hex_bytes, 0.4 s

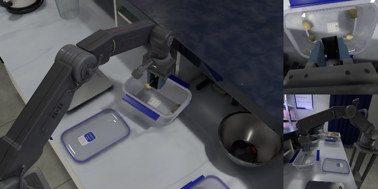R 44 803 760, -7 100 -3, -82 -4 58, 32. Camera 936, -1 75 66, 100 1 0

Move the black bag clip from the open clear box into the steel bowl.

8A45DA77E64A706AF2B23
